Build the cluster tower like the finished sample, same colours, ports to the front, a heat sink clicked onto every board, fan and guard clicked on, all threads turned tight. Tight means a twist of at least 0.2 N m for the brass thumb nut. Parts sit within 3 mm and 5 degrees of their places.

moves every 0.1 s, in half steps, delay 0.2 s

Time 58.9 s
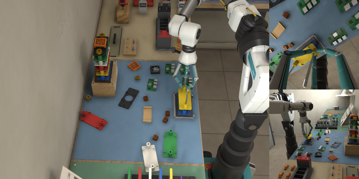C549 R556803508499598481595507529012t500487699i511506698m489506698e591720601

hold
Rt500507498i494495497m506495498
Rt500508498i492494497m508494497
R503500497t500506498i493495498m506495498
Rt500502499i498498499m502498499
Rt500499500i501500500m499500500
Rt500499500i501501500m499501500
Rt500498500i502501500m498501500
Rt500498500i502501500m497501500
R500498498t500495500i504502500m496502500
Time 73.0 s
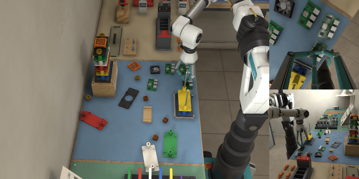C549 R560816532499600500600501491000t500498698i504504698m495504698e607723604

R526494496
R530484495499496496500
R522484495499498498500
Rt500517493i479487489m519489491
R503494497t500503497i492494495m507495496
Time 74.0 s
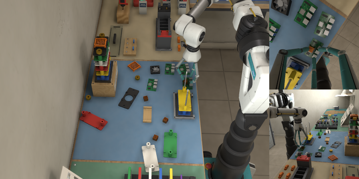C549 R564814531500600499600500493052t500465700i527516700m473516700e611723604

hold
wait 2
R503508497
R503518497502500500500
R503526497
R501526496t500503500i498498500m503499500
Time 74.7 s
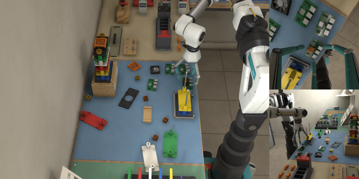C549 R564815531500600499600500493075t500456700i538522700m462522700e611723604

R501518496t500508500i493496500m508496500
R501510496t500512500i490494500m510494500
R502504499t500503499i496498499m504498499
Rt500503499i492496498m508496498
Rt500505498i488494497m512494497
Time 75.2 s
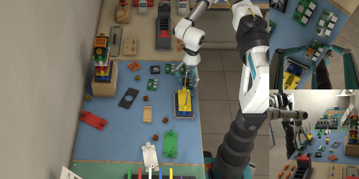C549 R564819531500600500600500493060t500466700i534519700m467518700e608724604

hold
hold
Rm512495498
hold
hold
hold
hold
hold
Ri488496498
hold
Rm513496498
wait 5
R500478498
R499454498t500502500
R495420497
R489396493t500503500
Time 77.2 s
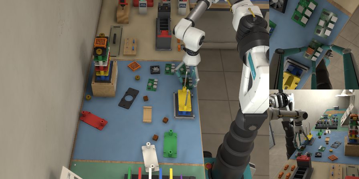C549 R564819531500600500600500493057t500468698i533517699m468517699e609724604

R477380492
R465376492i488497498
R453378489
R444380484
R435384480
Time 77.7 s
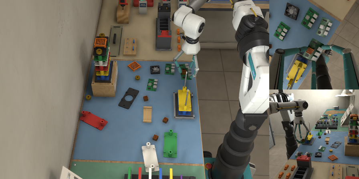C549 R560798531500600500600500493057t500468698i533517699m468517699e609721604

R429388477500498500500
R426394468e422434475
R425400459e423424471
R432406440
R447416421
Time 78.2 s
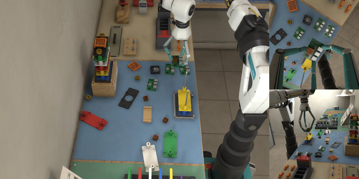C549 R548776528500600500600500493057t500468698i533517699m468517699e593713601

R482438403
R521460394
R558488397
R575506409
R579522427e466478469
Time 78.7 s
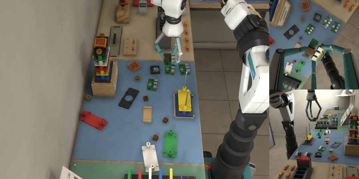C549 R537759511500600500600500494057t500468698i533517699m468517699e572698591

R576532440
R564548456i487498498
R549564469
R528578484
R512586493i488497498
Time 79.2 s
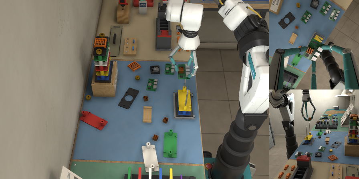C549 R552763496499600500600501494057t500468698i533517699m468517699e562692583

R505590497m513497497e489546503
R503592497e488546505
R503592497e489544503
R503588497m513497498e488546499
R502578499e493542504
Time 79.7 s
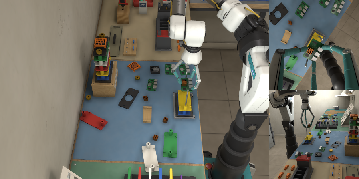C549 R555782494500600500600500494057t500468698i533517699m468517699e557700581

R502562499
R502538499
hold
hold
hold
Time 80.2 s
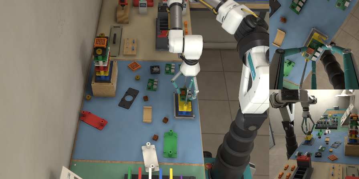C549 R556798494500600500600500494057t500468698i533517699m468517699e553707580

hold
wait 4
R501512496
R501526496
R503538497
R503536497
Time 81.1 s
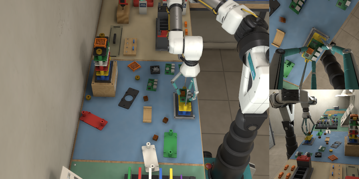C549 R556800494500600500600500494057t500468698i533517699m468517699e553708580

R503530497
R503522497
hold
R502504499
hold
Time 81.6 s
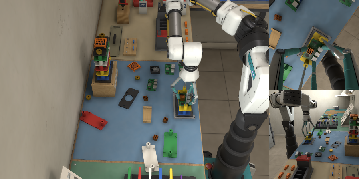C549 R556807494500600500600500494057t500468698i533517699m468517699e551712579

Rm514498497
hold
Rm514497498
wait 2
Rt500501500i494498499m507498499
Rt500499500i500500501m500500499
Ri501501500m499501500
Rt500498500i501501500m499501500
Rt500498500i501501499m499501500
Rt500497500i502501500m498501500
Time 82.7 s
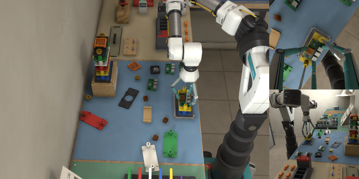C549 R556807494500600500600500494061t500467698i535518699m466518699e551713579

Rt500492500i504503500m496503500
Rt500492501i503503501
Ri500502501m499502501
hold
Ri499500500m501500500
hold
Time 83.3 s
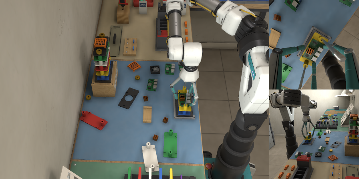C549 R556807494500600500600500494073t500458699i537522700m462522700e551713579

hold
R501478496
R501454496e515470508
R501418496
R503392497
R503372497
R500364498t500503500i498498500m502499500
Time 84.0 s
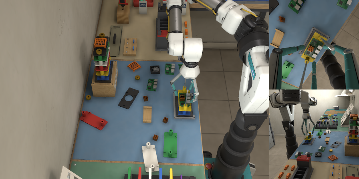C549 R555798494500600500600500494072t500457699i537521700m463521699e552709579

R491366496502502500500t500508500i493496500m507496500e535436510
R476378490502506500500t500512500i489494500m510494500e526440504
R441414480501520502500t500512500i489494500m510494500
R409456470501534502500t500512500i489494500m510494500
R383496464503546505500t500503499i496497499m504498499
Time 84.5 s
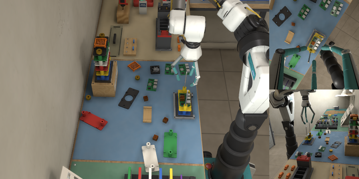C549 R554774493499600500600501493056t500466699i530517700m470517699e558695581

R374520461503552505500t500512497i485491496m515491496
R374534461502558509500t500502500i498499500m503498500e450504451
R377540462502564509500t500507499i491495498m508495498e452504451
R379544465502568511500t500497502i505503502m496503502e454504450
R381546463499572512500t500497501
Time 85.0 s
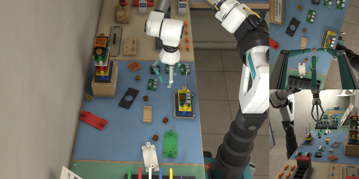C549 R528772486497600503590504458024t500480698i515509698m484509698e549692572

R381550463499574512500
R383552464499576514500
R383554464499576514500
R383556464497574514500
R385558464497570514500
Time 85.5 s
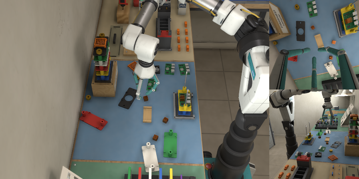C549 R502783480492600506555509417031t500478699i519511699m482511699e538694558

R385560466497566514500e459534430
R387564466497562514500e462538429
R389564467495558513500e464544428
R395566466495552513500e466550426
R404568471495544511500
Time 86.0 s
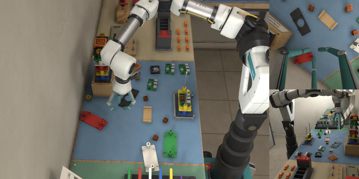C549 R476796473488599509507510401031t500478699i519511699m482511699e528701543

R426560476496532509500
R448548483
R474530490499508504500
hold
hold
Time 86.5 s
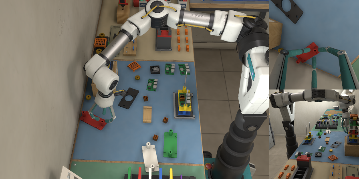C549 R458809468485598510480507402031t500478699i519511699m481511699e522711529

hold
hold
R502510499
R504522499500500502500
R504532499
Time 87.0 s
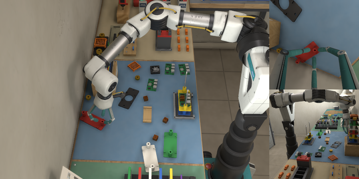C549 R457810468484598510480507402031t500478699i519511699m481511699e521713528

R504530499
R504520499
hold
hold
hold
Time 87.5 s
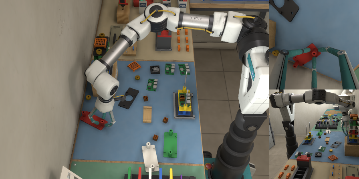C549 R458816468484598510480507402031t500478699i519511699m481511699e521716527

Rt500504500i496498500m504498500
hold
Rt500504500i496498500m504497500
Rt500504500i496497500m504497500
Rt500504500i496498500
Rt500501499i497499499m502499499
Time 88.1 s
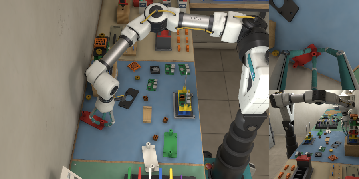C549 R458816468484598510480507402022t500482699i515509699m485509699e521716528

Rt500505498i493496497m507496497
Rt500509497i488493495m512493495
hold
hold
R504478499
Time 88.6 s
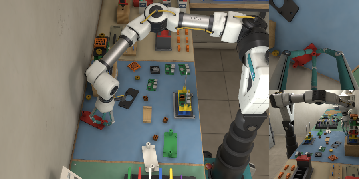C549 R458816468484598510480507402013t500486698i511506698m489506698e521716528

R510456500500496500500
R529428509500484498500
R553414521501470496500
R576410533499456494500
R590414538500450492500
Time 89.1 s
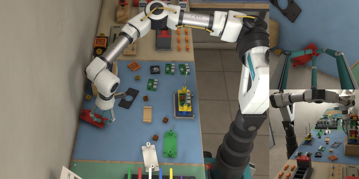C549 R459811468484598510482507402012t500487698i510506698m489506698e522712530

R595422541500444492500
R595432540502442492500
R593440539500440492500e546470581
R590444536500440492500
R586450535499440494500
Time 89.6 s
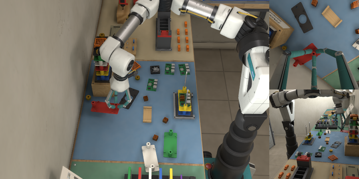C549 R477794476485599504519507402012t500487698i510506698m489506698e530702549

R584454535499440494500
R580456534499440496500i491494497
R578458533499442496500
R579460531497442497500
R581460532497440497500
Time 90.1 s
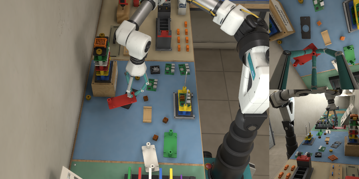C549 R495783484489599497560504420012t500487698i510506698m489506698e541698565

R581462532496440499500
R582462534496440499500e565506563
R584462535496440501500e571504563
R588460536496440501500
R593462539496440501500
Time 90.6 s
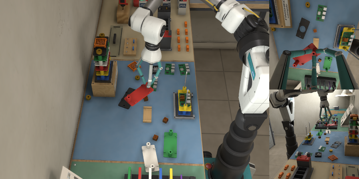C549 R512775490492599491588502453012t500487698i510506698m489506698e553699578

R599460540495442503500
R605460544495442503500
R612462546495442505500
R614466546495446503500
R609474545495452503500
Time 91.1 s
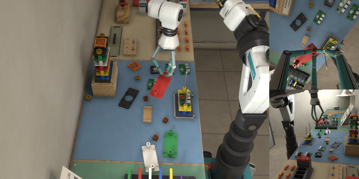C549 R532767499495599484600504495012t500487698i510506698m489506698e570701591

R588486536495466503500
R566498524498478501500
R538502511
R518502502i491493497m509493497
hold
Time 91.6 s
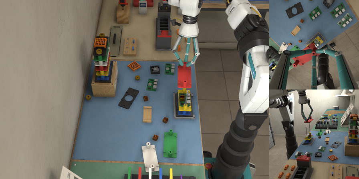C549 R553763507498598480596508526012t500487698i510506699m489506698e591708600

hold
hold
R503510497500498500500
R503522497500496500500
R503530497500494500500i492493496m510495496
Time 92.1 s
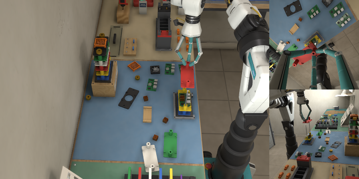C549 R556763508499598480596507527012t500486698i510506699m489506699e593709601

R503528497
R503524497
R503522497
R503522497
R503520497
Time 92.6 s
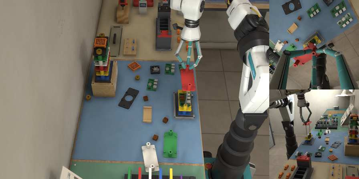C549 R556769508499598480595507530012t500486698i511506699m490506699e593711601

R501520496
R501518496
R501516496i490494497m507493497
hold
hold
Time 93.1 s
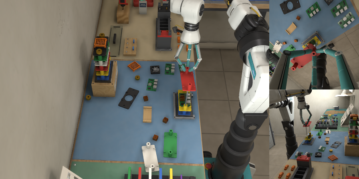C549 R556773508499598480595507530012t500487698i511505698m491506698e594712601

R503506497
hold
R503504497
R503496497
R503486497
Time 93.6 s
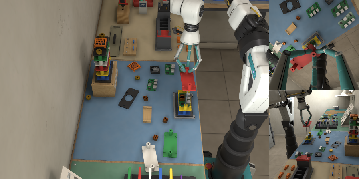C549 R556774508499598480595507530011t500486698i510506698m491506698e594713601

R501478496e514492503
R501470496
R501468496t500509497i493493497m508493497
R502470499
R500478498
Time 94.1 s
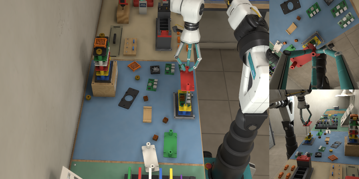C549 R556771508499598480595507530012t500486699i509506699m490506698e594711601

R502488499
hold
hold
R503504497500496500500
R502510499500494500500
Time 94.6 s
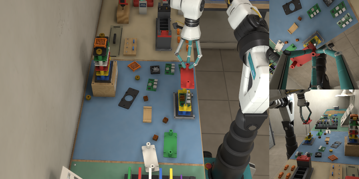C549 R556767508499598480595507530012t500486698i510506699m490506699e594710601

hold
R502504499
hold
hold
R503506497
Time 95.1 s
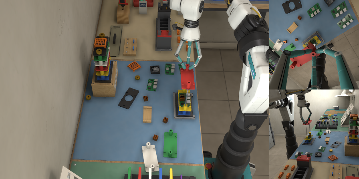C549 R556769508500598480594507533012t500486698i510506699m490506699e594710601

R503516497
R503522497i494492497m507493496
R502522499
R502520499
R502520499
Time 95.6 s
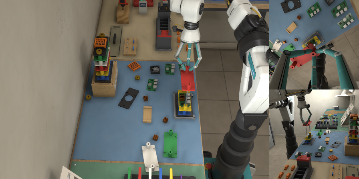C549 R556772508500598480594507533012t500486699i510505699m490505699e594711601

R503520497
R501520496
R501518496
R501514496
hold
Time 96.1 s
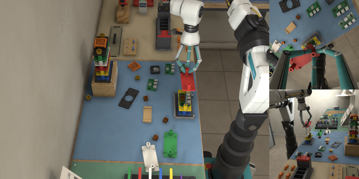C549 R556776508500598480594507533012t500486698i510505698m490505698e595713602

hold
R503496497
R503484497
R501476496
R501468496502500500500
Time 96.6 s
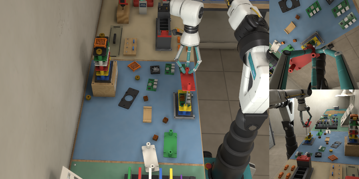C549 R556776508500598480594507533012t500486698i510505698m489505698e595713602

R501468494508500500500
R501472494515500499500
R501482494513500499500
R501490496508500500500i494494497m507493498
hold
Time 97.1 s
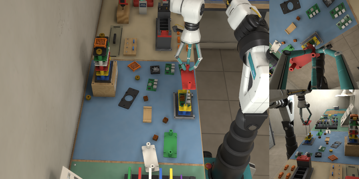C549 R556771508500599485594505533012t500486698i510505698m489505698e591710600

hold
hold
R499502496497502497500
R499506496496502493500
R499506496
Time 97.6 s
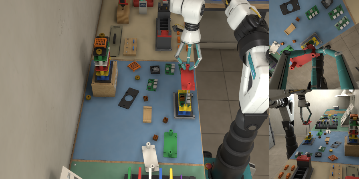C549 R556770508500599487594504533012t500486698i510505698m489505699e588708599

hold
hold
hold
hold
R503498497
R503500497
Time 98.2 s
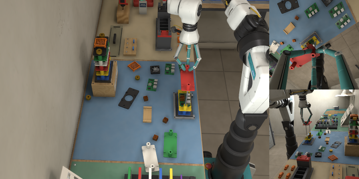C549 R556771508503599485595502532012t500486698i510505698m489505699e588709599

R503502497
R503506497i494495498m507492496
R503508497
R503510497
hold
hold
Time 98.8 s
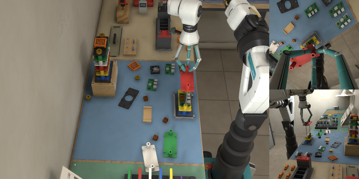C549 R556772508503599485595502532012t500486698i510505698m489505699e588710599

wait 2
R502500499
R500500498
R500504498
R501506496
hold
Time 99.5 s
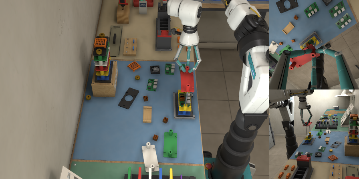C549 R556774508503599485595502532012t500486698i510505698m489505699e588710600

hold
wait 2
R502500499500498500500
hold
R502502499
R502504499
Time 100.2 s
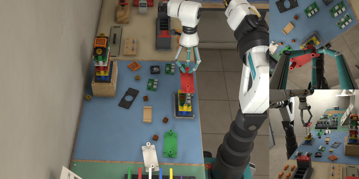C549 R556775508503599485595502532012t500486698i510505698m489505699e588710599

R502510499
R502512499t500510497i495494498m508493497
hold
R501502496500500502500
hold
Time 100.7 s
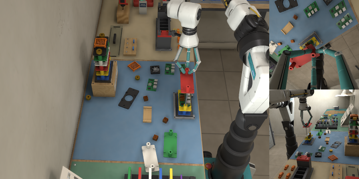C549 R556776508503599485594502533012t500486698i510505699m489505699e588711600

hold
hold
R500514498
R500528498e517506506
R503546497
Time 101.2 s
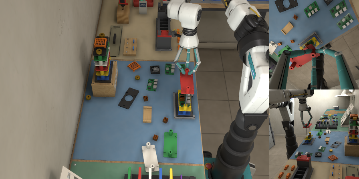C549 R556777508503599485594502533012t500486698i510505699m489505699e588711600

R503554497
R503566497
R502572499
R503568497
R503558497
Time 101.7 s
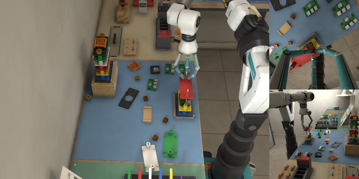C549 R556787508503599485594502533012t500486698i510505699m489505699e588713600

R503544497
R501530496
R502516499
hold
hold
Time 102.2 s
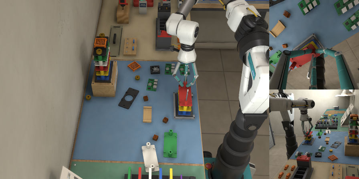C549 R556799508503599485594502533012t500486698i510505699m489505699e587717600

hold
Rt500505499i497497499m504496498
Rt500499500i500500501m500500501
Ri501500500m499500500
Rt500499500i502501500m499501500
Rt500498500m498501500
Rt500497500i503501500m498501500
Rt500495500i505503500m494503500
R501498496t500497500i505504500m495504500
